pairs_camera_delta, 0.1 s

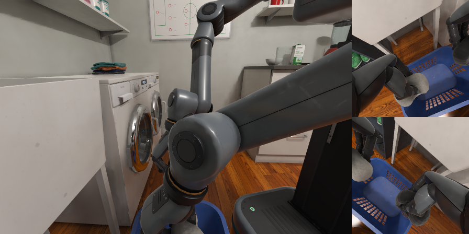R -7 176 450, 37 91 20, -92 38 -2, 12, tips 18 20 123, 24 48 124, 6 48 125, -13 50 122. L 1 222 294, 34 83 43, 94 -34 -7, 13, tips 16 -17 123, 23 -46 123, 6 -47 125, -13 -49 121. Base. Camera 884, -2 -95 -31

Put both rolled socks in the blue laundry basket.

R: position x=+0 y=+1 z=+0 grip=-12 thumb thumb_x=+1 thumb_y=+18 thumb_z=-4 index index_x=-1 index_y=-10 index_z=-4 middle middle_x=+0 middle_y=-5 middle_z=-3 ring ring_x=+1 ring_y=-2 ring_z=-1 | L: position x=+0 y=+1 z=+0 grip=-13 thumb thumb_x=+2 thumb_y=-17 thumb_z=-3 index index_x=-1 index_y=+8 index_z=-4 middle middle_x=+0 middle_y=+5 middle_z=-2 ring ring_x=+1 ring_y=+2 ring_z=-1 | base forward=+0 left=+0 turn_left=+0.0
